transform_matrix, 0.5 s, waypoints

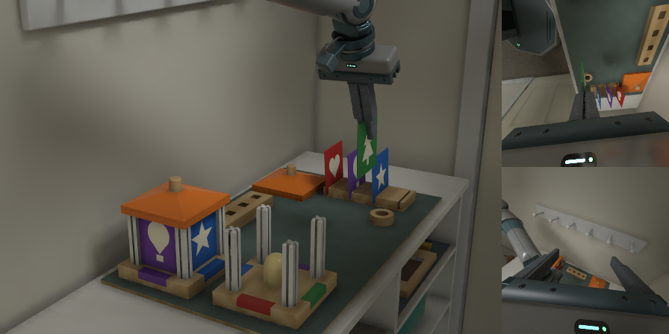R 550 -37 623, 65 58 -50, 66 -75 0, 128. L 497 37 230, 12 -36 -92, 92 38 -3, 2. Camera -307 895 577, 76 -56 -34, -60 -80 -1
right matrix: 0.375 0.663 0.648 0.550 0.329 -0.748 0.576 -0.037 0.867 -0.003 -0.498 0.623; gripper: 0.128
left matrix: -0.366 0.923 0.119 0.497 0.849 0.384 -0.362 0.037 -0.380 -0.031 -0.924 0.230; gripper: 0.002

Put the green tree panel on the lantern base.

right matrix: 0.374 0.663 0.649 0.550 0.329 -0.749 0.575 -0.036 0.867 -0.002 -0.498 0.623
left matrix: -0.369 0.919 0.141 0.415 0.850 0.395 -0.349 0.232 -0.377 -0.009 -0.926 0.253; gripper: 0.000
